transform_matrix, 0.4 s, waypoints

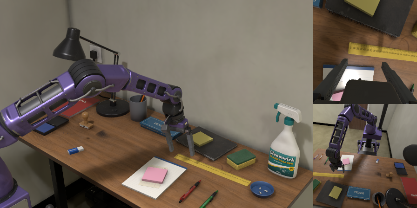R 646 -250 58, 14 -11 -98, 13 -98 13, 80. Camera -397 -1036 912, 67 59 -45, 65 -76 -2
matrix: 0.982 0.129 0.139 0.646 0.145 -0.983 -0.113 -0.250 0.122 0.132 -0.984 0.058; gripper: 0.080

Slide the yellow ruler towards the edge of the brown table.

matrix: 0.988 0.075 0.137 0.681 0.074 -0.997 0.012 -0.265 0.137 -0.002 -0.991 0.026
